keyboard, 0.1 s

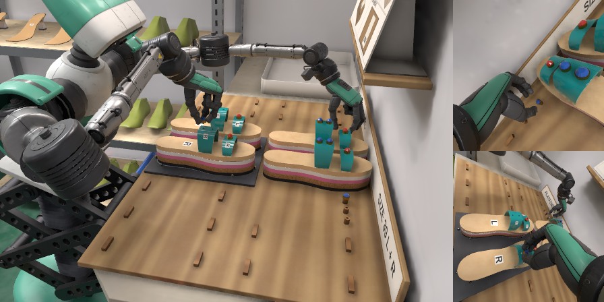R -57 424 878, 1 100 -1, 79 -1 61, 7, tips 14 35 124, 24 55 126, 6 59 125, -10 43 56, -22 42 51. L 338 512 1002, 4 100 -2, -85 5 53, 28, tips 15 -25 125, 24 -68 125, 7 -68 126, -10 -40 66, -21 -39 59. Base. Camera 581, 0 51 86, 100 0 0

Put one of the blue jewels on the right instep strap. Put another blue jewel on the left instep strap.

R> f2 x7 L> f5 s2 x1
